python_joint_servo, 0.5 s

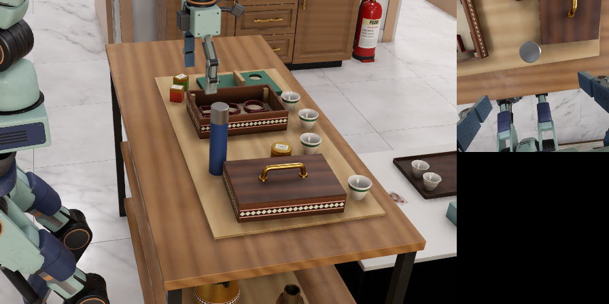R joints 35 14 16 104 -4 62 -18, 441 -163 273, 0 0 -100, 0 -100 0, 138. Torso joints 350. Base. Camera 4 -1378 897, 33 78 -54, 93 -37 4
arm.servo_j([0.618, 0.243, 0.280, 1.824, -0.076, 1.085, -0.310])
arm.gripper.move(0.138)
torso.move(0.350)
base.move(0.000, 0.000, 0.000)

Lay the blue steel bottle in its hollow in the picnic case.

arm.servo_j([0.620, 0.243, 0.279, 1.824, -0.074, 1.085, -0.314])
base.move(0.009, 0.027, 0.010)
